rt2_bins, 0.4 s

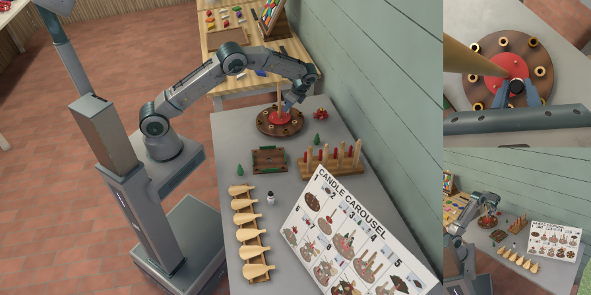R 578 -289 91, -1 43 -90, 100 2 0, 26. Base. Camera -507 -926 1027, 51 53 -67, 62 -78 -14

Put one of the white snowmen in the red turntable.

0 128 128 115 129 127 128 255 128 128 128
